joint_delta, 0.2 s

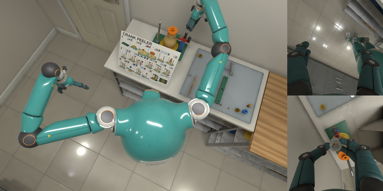R joints 108 56 -72 48 -83 108 68, 586 -325 292, 0 1 -100, -63 77 1, 22, tips 0 -20 145, 12 19 147, -12 18 146. L joints 105 127 -70 127 -60 104 -63, 232 430 277, 0 0 -100, 0 -100 0, 126, tips 0 75 145, 12 -74 147, -12 -74 147. Torso joints 476. Base. Camera -115 61 1131, 30 -3 -95, -10 -100 0

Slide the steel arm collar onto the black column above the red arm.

R511455494436490499446485t500519492i500484494m500486495 L500500500500501500501500
